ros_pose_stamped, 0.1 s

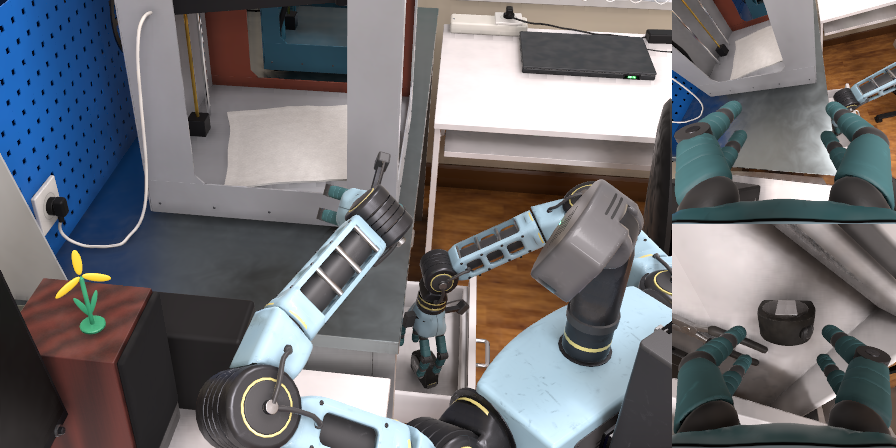R 496 -129 561, 6 11 -99, -97 24 -3, 78, tips 19 -47 131, 19 48 131, -19 47 131, -19 -47 131. L 442 77 1043, 73 -42 -54, -63 -73 -28, 87, tips 19 51 131, 19 -52 131, -19 -52 131, -19 52 131. Camera -367 716 1773, 65 -48 -59, -60 -80 -1
right_pose: {position: {x: 0.4957, y: -0.1290, z: 0.5610}, orientation: {x: -0.614, y: 0.787, z: 0.025, w: 0.060}}
right_gripper: {position: 0.0784}
right_thumb: {thumb_x: 0.0186, thumb_y: -0.0470, thumb_z: 0.1308}
right_index: {index_x: 0.0186, index_y: 0.0476, index_z: 0.1314}
right_middle: {middle_x: -0.0186, middle_y: 0.0466, middle_z: 0.1313}
right_ring: {ring_x: -0.0186, ring_y: -0.0466, ring_z: 0.1313}
left_pose: {position: {x: 0.4423, y: 0.0768, z: 1.0434}, orientation: {x: 0.796, y: -0.367, z: 0.479, w: 0.045}}
left_gripper: {position: 0.0872}
left_thumb: {thumb_x: 0.0186, thumb_y: 0.0515, thumb_z: 0.1313}
left_index: {index_x: 0.0186, index_y: -0.0520, index_z: 0.1310}
left_middle: {middle_x: -0.0186, middle_y: -0.0518, middle_z: 0.1309}
left_ring: {ring_x: -0.0186, ring_y: 0.0518, ring_z: 0.1309}

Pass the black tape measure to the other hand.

right_pose: {position: {x: 0.4912, y: -0.1326, z: 0.5815}, orientation: {x: -0.688, y: 0.724, z: 0.004, w: 0.050}}
right_gripper: {position: 0.0591}
right_thumb: {thumb_x: 0.0186, thumb_y: -0.0350, thumb_z: 0.1308}
right_index: {index_x: 0.0186, index_y: 0.0366, index_z: 0.1314}
right_middle: {middle_x: -0.0186, middle_y: 0.0356, middle_z: 0.1313}
right_ring: {ring_x: -0.0186, ring_y: -0.0356, ring_z: 0.1313}
left_pose: {position: {x: 0.4422, y: 0.0769, z: 1.0434}, orientation: {x: 0.796, y: -0.368, z: 0.479, w: 0.044}}
left_gripper: {position: 0.0878}
left_thumb: {thumb_x: 0.0186, thumb_y: 0.0517, thumb_z: 0.1313}
left_index: {index_x: 0.0186, index_y: -0.0517, index_z: 0.1308}
left_middle: {middle_x: -0.0186, middle_y: -0.0517, middle_z: 0.1308}
left_ring: {ring_x: -0.0186, ring_y: 0.0517, ring_z: 0.1308}
